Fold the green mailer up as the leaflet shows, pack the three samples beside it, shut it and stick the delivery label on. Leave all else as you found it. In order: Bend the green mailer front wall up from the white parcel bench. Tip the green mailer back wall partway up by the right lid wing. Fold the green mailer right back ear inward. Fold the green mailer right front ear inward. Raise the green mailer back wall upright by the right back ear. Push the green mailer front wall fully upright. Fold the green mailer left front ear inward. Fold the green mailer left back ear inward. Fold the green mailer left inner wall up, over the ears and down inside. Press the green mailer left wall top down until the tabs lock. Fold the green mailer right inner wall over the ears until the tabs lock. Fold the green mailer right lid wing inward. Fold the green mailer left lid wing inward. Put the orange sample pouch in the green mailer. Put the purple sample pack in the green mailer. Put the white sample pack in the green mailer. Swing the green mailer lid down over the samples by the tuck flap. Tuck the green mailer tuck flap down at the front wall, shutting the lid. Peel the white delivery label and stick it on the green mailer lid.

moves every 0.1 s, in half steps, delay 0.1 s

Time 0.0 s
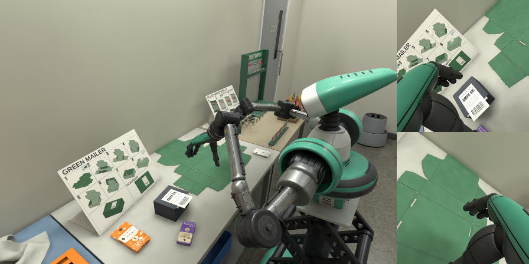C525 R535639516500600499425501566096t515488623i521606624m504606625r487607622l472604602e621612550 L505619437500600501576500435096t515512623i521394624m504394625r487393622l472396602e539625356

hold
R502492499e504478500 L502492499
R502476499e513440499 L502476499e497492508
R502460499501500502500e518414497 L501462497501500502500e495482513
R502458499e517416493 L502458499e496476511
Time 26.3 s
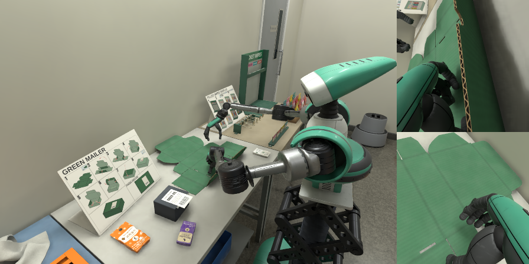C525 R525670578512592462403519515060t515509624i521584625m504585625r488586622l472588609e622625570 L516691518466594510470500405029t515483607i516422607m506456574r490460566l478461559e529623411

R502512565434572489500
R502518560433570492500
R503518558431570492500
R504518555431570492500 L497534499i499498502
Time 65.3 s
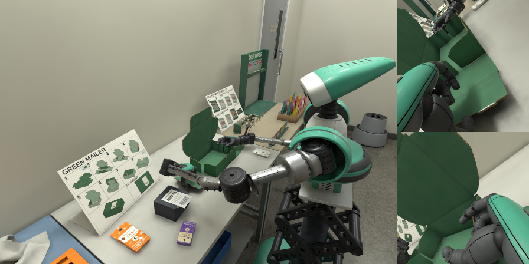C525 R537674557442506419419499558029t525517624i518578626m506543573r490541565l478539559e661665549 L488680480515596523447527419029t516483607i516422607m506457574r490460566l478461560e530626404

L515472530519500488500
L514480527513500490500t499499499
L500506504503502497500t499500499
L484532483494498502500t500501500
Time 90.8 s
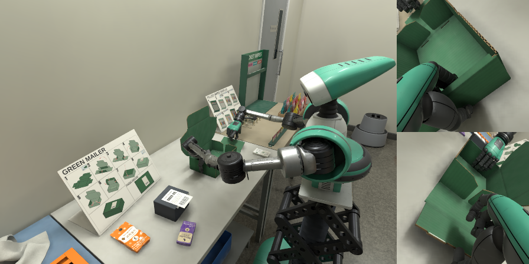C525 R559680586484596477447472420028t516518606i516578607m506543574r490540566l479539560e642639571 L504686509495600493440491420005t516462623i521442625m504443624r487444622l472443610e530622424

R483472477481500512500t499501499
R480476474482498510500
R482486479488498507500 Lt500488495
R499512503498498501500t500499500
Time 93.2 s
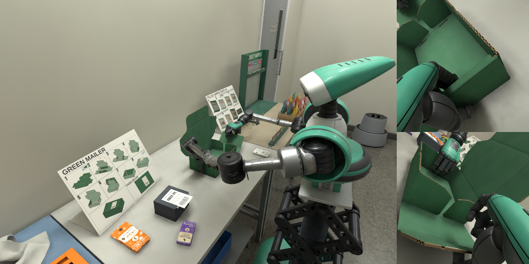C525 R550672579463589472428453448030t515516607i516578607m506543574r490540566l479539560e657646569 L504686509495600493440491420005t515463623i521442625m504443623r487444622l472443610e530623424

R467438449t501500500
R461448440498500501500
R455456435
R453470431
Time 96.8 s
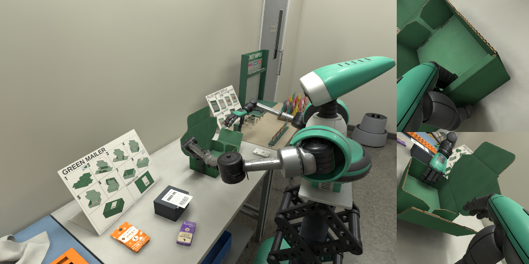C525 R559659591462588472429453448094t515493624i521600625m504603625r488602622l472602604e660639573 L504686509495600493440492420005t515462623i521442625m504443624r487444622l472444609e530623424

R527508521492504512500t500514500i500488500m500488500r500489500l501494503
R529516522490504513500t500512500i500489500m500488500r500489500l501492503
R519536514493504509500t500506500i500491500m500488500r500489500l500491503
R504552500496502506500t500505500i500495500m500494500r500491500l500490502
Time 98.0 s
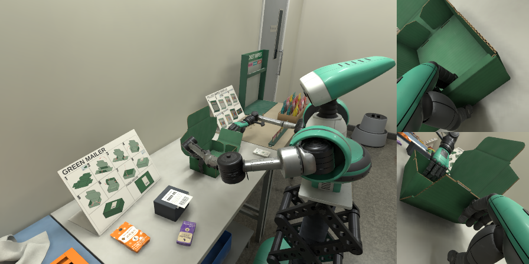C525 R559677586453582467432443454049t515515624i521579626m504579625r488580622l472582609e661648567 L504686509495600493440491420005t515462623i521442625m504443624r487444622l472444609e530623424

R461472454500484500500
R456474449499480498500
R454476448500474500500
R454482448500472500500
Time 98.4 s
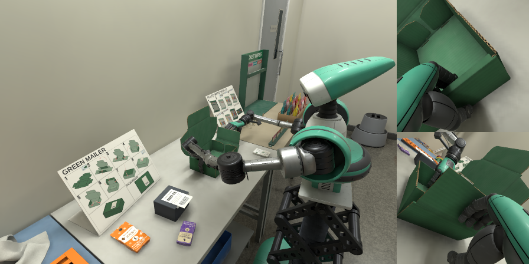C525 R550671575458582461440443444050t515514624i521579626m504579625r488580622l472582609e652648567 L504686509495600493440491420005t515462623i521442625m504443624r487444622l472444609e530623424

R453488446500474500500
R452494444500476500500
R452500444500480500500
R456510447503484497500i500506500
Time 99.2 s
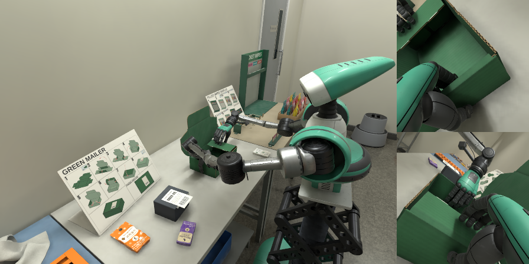C525 R536675558479592468448462424052t515513624i521581625m504580625r488580622l472582609e633644565 L504686509495600493440491420005t515462623i521442625m504443624r487444622l472444609e530623424

R495520493520502487500i500499500
R497508499507502497500t500505500i500499500m500499500r500495500l500495500
Rt500509499i500498500m500498500
hold
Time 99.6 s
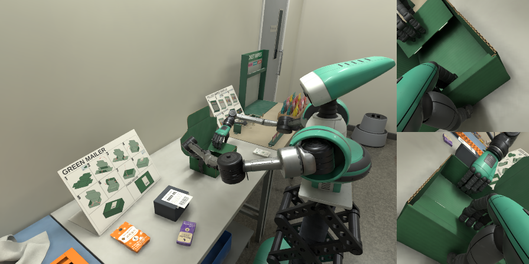C525 R536678557484596477446473421051t515513624i521580625m504580625r488578622l472579609e633643566 L504686509495600493440492420005t516462623i521442625m504443624r487444622l472444609e530623424

Ri500497500m500497500r500498500
R497500499
R498502501501498497500
R503514507513494490500
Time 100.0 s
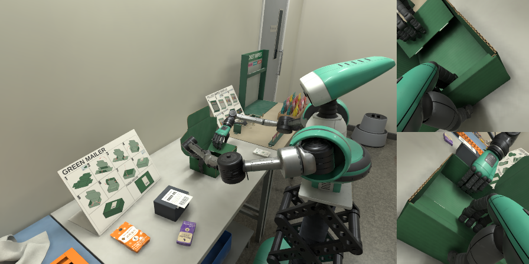C525 R536678557485596478446473421049t515515624i521579626m504579625r488576622l472577609e632643566 L504686509495600493440491420005t516462623i521442625m504443624r487444622l472444609e530623424

R511526515527490482500
R512528517529492481500t500506500i500496499m500496499r500497499l500498500
R511522515522494486500t500505500l500497500
R507514510512496493500i500496500m500497500r500497500l500497500
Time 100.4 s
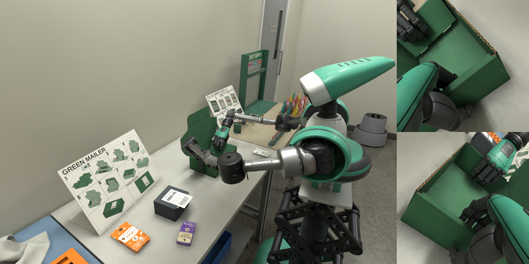C525 R538683561497600495449494414038t515523624i521576625m504576625r488573621l472575609e629640567 L504686509495600493440492420005t516462623i521442625m504443624r487444622l472444609e530623424

Rt500503500i500496500m500497500r500497500l500497500
Rt500504499i500495500m500497500r500497500l500497500
Rt501506499i500495499m500496499r500497500l500497500
Rt501506499i500494499m500496500r500499500 L500500500500500500500
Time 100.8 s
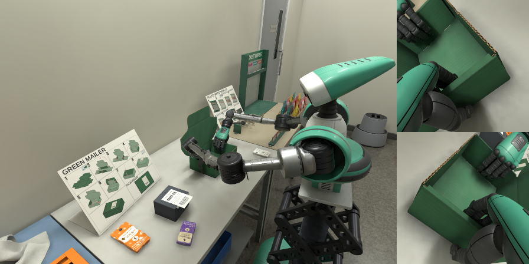C525 R539683561498600496450496414032t515526623i521574625m504573625r488571621l472572609e629639567 L504686509495600493440492421005t516462623i521441625m504443624r487444622l472444609e530623424

Rt500506499i500494499m500496500r500499500l500498500
Rt500506499i500493500m500496500r500498500l500498500 L498502501
Rt500506499i500493499m500496499l500498500 Li499505499m501505498r501503499
Rt501507499i500492499m500495499l500497500
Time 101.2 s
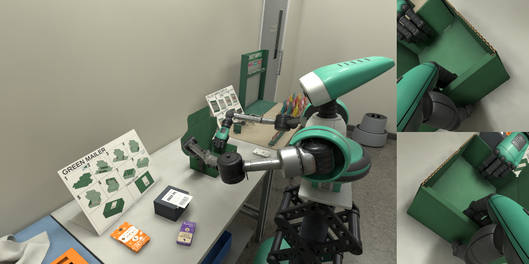C525 R539683561498600496450496414023t516533622i521571625m504570625r488569622l472569609e629640567 L504686509495600493440492421005t516461623i521441625m504442624r487443622l472444609e530623425

Rt501508498i500491498m500494499r500498500
R501500502t501509497i500490498l501498500 L501508497
Rt501511497i499489498m501494499r500498499l501498500 L502512495497498499500
R501500502502500499500t501512496m501494499r500497499
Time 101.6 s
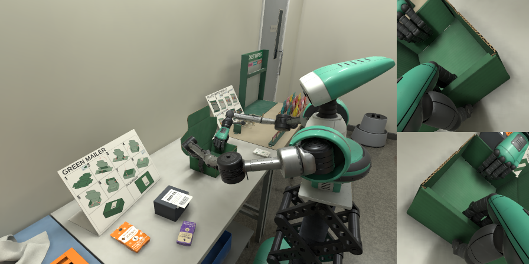C525 R539683561498600496450496414021t516534622i521570625m504569625r488568622l473567609e629639567 L504686509495600493440492420005t516461623i520441626m505442624r488443622l472444609e530623424

Rt501513495i499488497m500493498
Rt501515495i500487497m500492498r500498500l500499500
R501500502500500500500t501516495 L502510495
Rt501517494i500486497
Rt502518493m500492497r500497499
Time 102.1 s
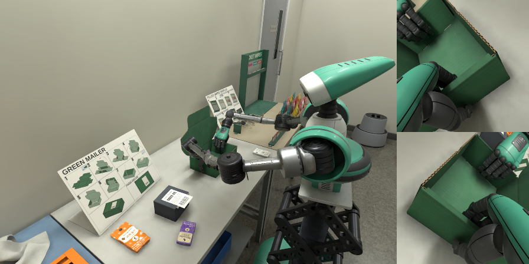C525 R539683561498600497450496414020t516534623i521569625m504569625r487567622l473565609e629639567 L504686509495600493440492420005t515461623i520441626m505442624r488443622l472444609e530623424

Rt502519492i500485496
hold
Rt502521491i499484495m501491497
hold
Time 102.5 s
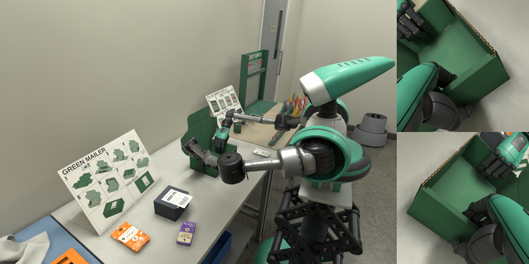C525 R539683561498600497450496414019t516534623i521569625m504568625r487567621l473565609e629639567 L504686509495600493440492420005t515461623i520441626m505442624r488443622l472444609e530623424

Rt502523490i499483495
hold
Rt502525489i500482495m500490497
hold
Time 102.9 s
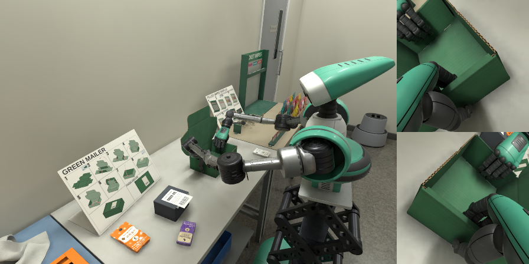C525 R539683561498600497450496414019t516535622i521569625m504568625r487567621l473565609e629639567 L504686509495600493440492420005t515461623i520441626m505442624r488443622l472444609e530623424

Rt503526488i500481494
Rt503529486i499479493m501488496r501497500l500498500
R501500502
Rt503530485i499480493m501489496r500497500
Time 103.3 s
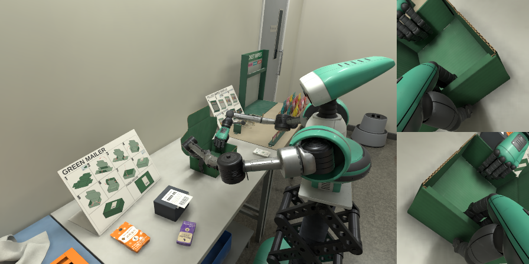C525 R539683562498600497450496414012t515537622i521565624m504564624r488564621l473563609e629639567 L504686509495600493440492420005t516461623i520441626m505442624r488443622l472444609e530623424

R500500500t504530485i499480494m500489497r500497499l500499500
R498500501t504530484i500481493m500490497r500496499l500498500
Rt504528485i500484494m500492497r500496499
R497498499t504529485i500481493m500491497l500497500
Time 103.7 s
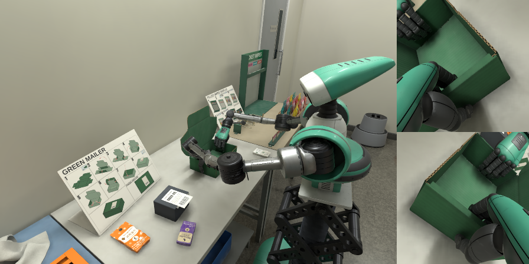C525 R539684562499600497450497414003t516542621i522561624m504560624r488560620l472560609e629639567 L504686509495600493440491420005t516462623i520441625m505443624r488444622l472444609e530623424

Rt504529484m500490497
Rt504530483i498480492m501489496r500497500l500498500
hold
hold
R499508498506500498500t504527485i499482493m500491496r500497499 L501504497t501491498i500503499m500503499r500501500
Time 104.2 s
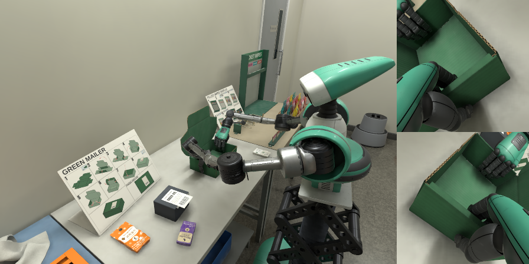C525 R539683562498600497450496414003t516542621i521560624m505560624r488560621l472559609e629639567 L504686509495600493440491420005t516462623i520441625m505443624r488444622l472444609e530623424

R499516498510500493500t503521490i499486495m500493497 L501498497t500497500i500501500m500501500
R499516498510500493500t502517493i499489496m500494497r500498500 L499488498t500501500i500499500m500499500r500499500l500499500
R499518498t501514495i498490497m500495498r500499500 L500478500i500499500m500499500r500499500l500498500
R500518500503500497500t501512495i499492497 L499458503t500502499i500498499m500498499r500498499l500497500
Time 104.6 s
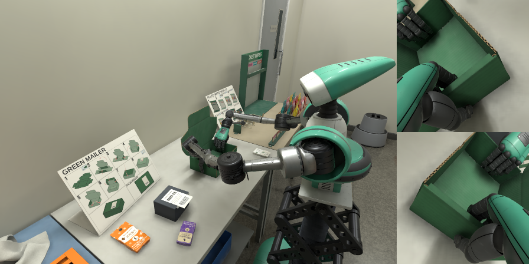C525 R539684562501600502450502413004t516540622i521559624m505559624r487559621l472559609e629639567 L505683508496600492440491420008t516464623i520439626m504441624r488442622l472442609e530622424

Rt501512496i499494498m500497499 L500442504t500503500i500498500r500498499l500497500
Rt501510496i500494498 L500428504506498498500t500507500i500493500m500494500r500492500l500493500
Rt501510497i500495499 L502422506510496493500t500513501i500488500m500488501r500487500l500485500e492472482
Rt501509497m500498499 L512412512520498485500t500518501i500485500m500483502r500482500l500484500e494480476
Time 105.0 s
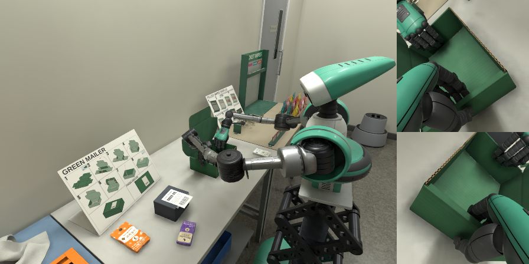C525 R539684562501600503450503413005t516540622i521560624m505559624r487559621l472559609e628639567 L505667509499600498442497419027t515473624i520430625m504432624r488432622l472431610e528617421

Rt501510497i500496499 L532412523528502479500t500517501i500485500m500484501r500488500l501484500e497492477
L561432537527510477500r500489500l501488499e499506494
L583454547522518480500e503512512
Rt500509497 L583472547515520485500t500502500e505514522
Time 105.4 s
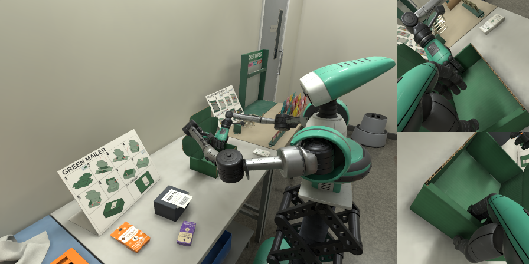C525 R539685562501600503450503413005t516540622i521560625m505559624r487559621l472559609e628639567 L520654518514598515436520426054t515487624i521418626m504419625r487419622l473416609e528617419

L564480538511516491500r500498500e504510520
L535488522507510495500
Rl500499500 L512496508503504497500
hold
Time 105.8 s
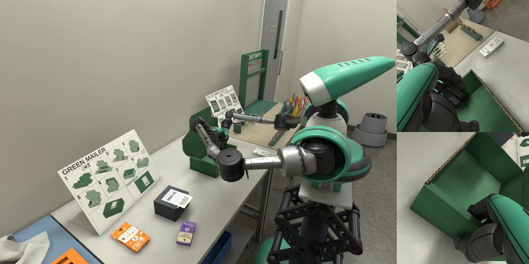C525 R539685562501600503450503413005t516540622i521560624m505559624r487559621l472559609e628639567 L526652522518597518433525431054t515488624i521418626m504419625r487418622l473416609e529618422

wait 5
Lt499501500i500499500
Lt500506501i499493501m500510497r500506498l500501501
Lt500514501i497485501m500529479r501527488l502516499
Lt500520499i495482499m501536460r502538468l506540484
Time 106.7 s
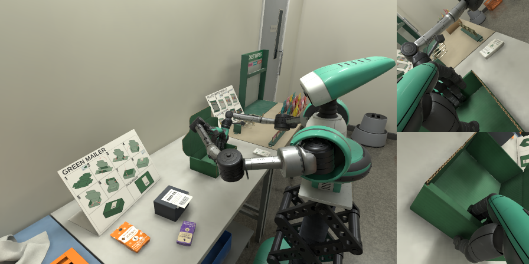C525 R539685562501600503450503413005t516540622i521560624m505559624r487559621l472558609e628639567 L526652522518597518433525431058t515494625i519410627m504432620r488427619l473420610e529618422

Lt500518498i496484497m502525456r502534455l506543461
Lm501510474r502516459l503526454
L500500500l501506468
Lm500500495l500500489
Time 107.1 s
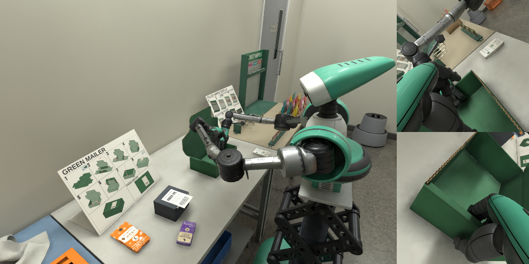C525 R539685562501600503450503413005t516540622i521560624m505559624r487559621l472558609e628639567 L526652522518597518433526431071t515511623i516395624m506457578r490461572l478462567e529618422

Lr500499497l501500498
L504502505502500499500t500490501i500505501l500499498
L514504513504502498500t500485502i499511502
L527506523508506499500t500485498i499511501
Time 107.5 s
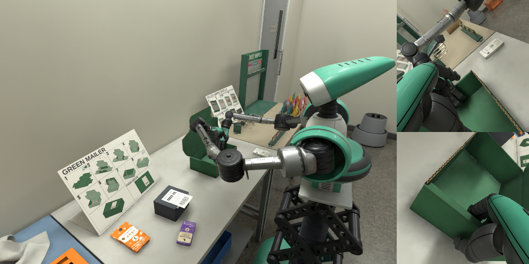C525 R539685562501600503450503413005t516540622i521560624m505559624r487559621l472558609e628639567 L527652522518596519433526431065t515507624i516398625m506457574r490460566l479461561e529619422

L540506533513508499500t500488493i500513496
L548508540514510498500t500489486i500511491
L551510543516512497500t501490485i501512485
L554510544516512497500t500494496i500508495e511520526
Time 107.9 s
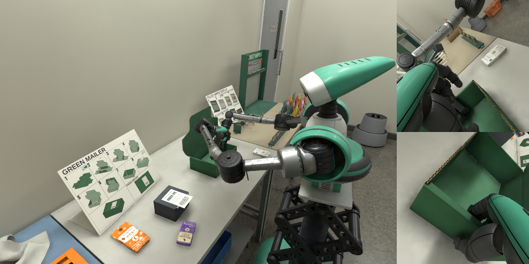C525 R539685562501600503450503413005t516540622i521560624m505559624r487559621l472558609e628639567 L537654531521594527428534439035t516487612i515417616m506457574r490459566l478461560e531623427

L557510545518510497500t500488497i501513497m500500498r500500498l501500498e511518526
L557510545518510497500t500499497i500502495m501500500r500501500l501500500
L557510545515512496500t500495497i501505497m501500500r500500499l501500499
L552510545516512497500t501489497i502511496m500500498r500500498l500500498
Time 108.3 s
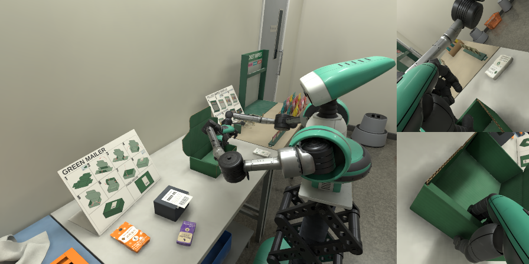C525 R539685562501600503450503413005t516540622i521560624m505559624r487559621l472558609e628639567 L550656541526590536424542450025t516481608i516425610m507457573r490460566l479461559e534628433

L550510541516510497500t500503500i500497499m500500501r500500501l500500501
L544510536514508496500t501496497i501504494m500500499r500500499l500500499
L533506527510506498500t500507499i499492498m500500502r500500502l500500502
L524510527508504499500t500506499i499494499
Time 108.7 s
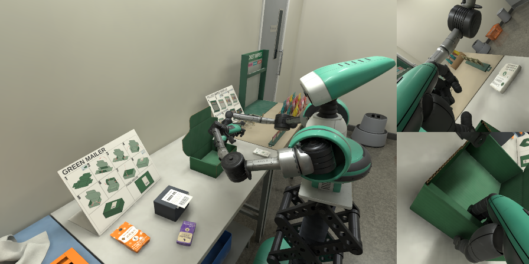C525 R539685562501600503450503413005t516540622i521560624m505559624r487559621l472558609e628639567 L558657548530586542422547458019t516477607i517429607m507457573r490460565l479461558e538632439

Rr501498499 L521516528i499493501e512504523
L518526527e513504525
L512532523e513508520
Ri500496499r500499500 L508536514
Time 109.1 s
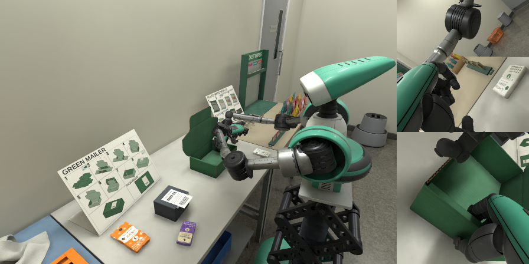C525 R539685562501600503450503413005t516540622i521560624m505559624r488558621l472558609e628639567 L563662554530585544422548461029t516484607i516422607m506457574r490460566l479461560e541633444

L503532507
L499524503
L498522501
L498522501
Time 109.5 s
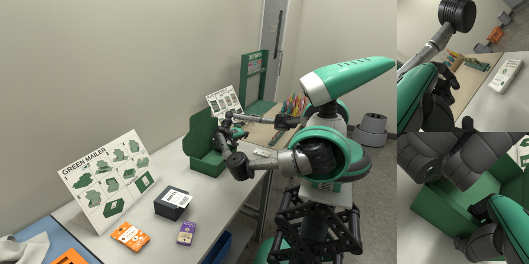C525 R539685562501600503450503413005t516540622i521560625m505559624r488559621l472558609e628639567 L564667554530585544422548461029t516484607i516422607m506457574r490460566l479461560e542636445

L499522503
L501524502
L501524502
hold
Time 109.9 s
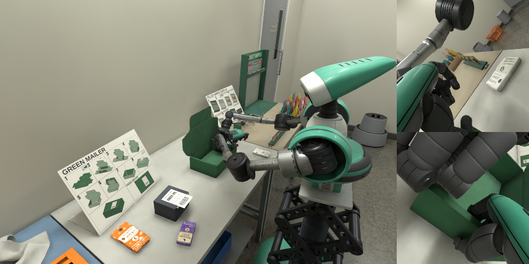C525 R539685562501600503450503413005t515539623i521560625m505559624r488558621l472558609e628639567 L563669554529585544421547460028t514482606i516422607m506457574r490460566l479461560e543636445

Lt502503501
hold
L498508501t503504501
R501512502501500497500 L493488499499500498500t503505501
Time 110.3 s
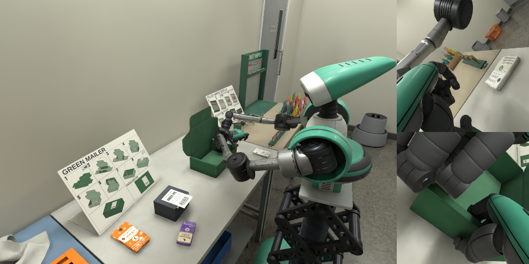C525 R539685562501600503450503413005t515539622i521560625m505559624r488559621l472558609e628639567 L563669554528585544421546460027t514482607i516422607m506457574r490460566l479461560e542636445

L475460493495494498500
R501512502503500497500 L451434482490484498500t501502500e467460473
R501512502503502497500 L428438464478470501500t499499500e455446452
R501512502503502497500 L411460445466456506500t499498499e452438434
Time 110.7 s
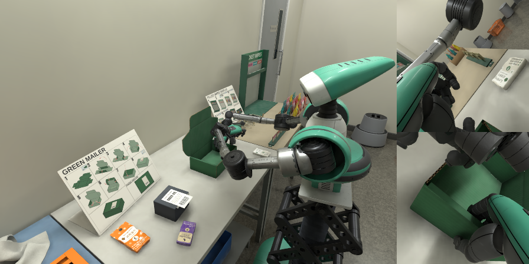C525 R539685562502600504450505414005t516540622i521560625m505559624r488559621l472558609e628639567 L552657548521590537428540443031t517485607i516422607m506457574r490460566l479461560e536629439

R501512502503500497500 L402478433458448509500e456432428
R501512502503500497500 L399484432456446508500e465426434
R501512502503500497500 L409486439459450507500
R501512502503500497500 L427488451466460508500
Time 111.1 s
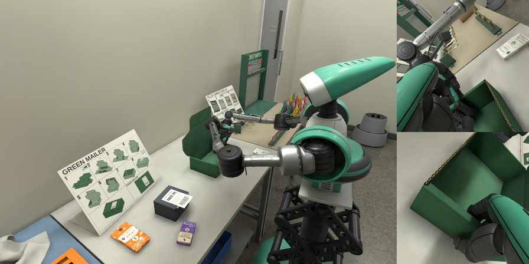C525 R539685562504600506450507414005t516539622i521560625m505559624r488558621l472558609e627638567 L531654534506599514454516413029t516484607i516422607m506457574r490460566l479461560e529615426

L452492469478474505500
R501512502501502497500 L477496488490488502500
hold
hold
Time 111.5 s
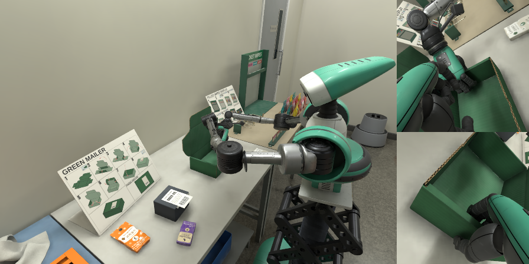C525 R539685562504600507450508414005t516539623i521560625m505559624r488558621l472558609e627638567 L527653531504600508461509408029t516484607i516422607m506457574r490460566l479461560e528610424

hold
L498500501
Lt500501501i500499502m500500501
Lt501504508i500493510m499499511r500501505l501501501
Lt502513515i502483517m498486535r499499525l502505512
Rt500510496i499497499m500498500r500498499 Lt498522515i504478514m498463547r496473550l499490538
